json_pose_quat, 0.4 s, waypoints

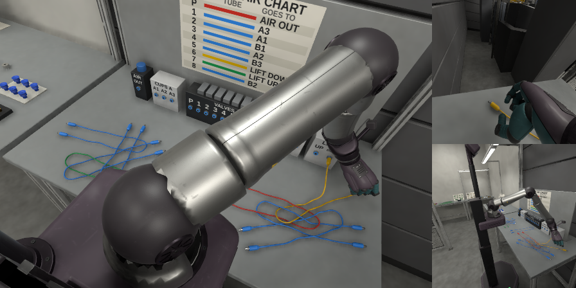R 555 -390 928, 32 -22 -92, -58 -81 -1, 13, tips 17 27 106, 17 67 108, 6 44 74, -10 40 66, -21 39 59. Base. Camera -36 -107 1584, 61 22 -76, 42 -91 7
{"arm": {"position": [0.555, -0.390, 0.928], "rotation": [0.059, 0.932, -0.302, 0.190], "gripper": 0.013, "thumb": [0.017, 0.027, 0.106], "index": [0.017, 0.067, 0.108], "middle": [0.006, 0.044, 0.074], "ring": [-0.010, 0.040, 0.066], "little": [-0.021, 0.039, 0.059]}, "base": [0.000, 0.000, 0.000]}

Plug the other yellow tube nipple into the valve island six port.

{"arm": {"position": [0.549, -0.406, 0.904], "rotation": [0.065, 0.922, -0.332, 0.188], "gripper": 0.014, "thumb": [0.016, 0.027, 0.106], "little": [-0.021, 0.040, 0.059]}}
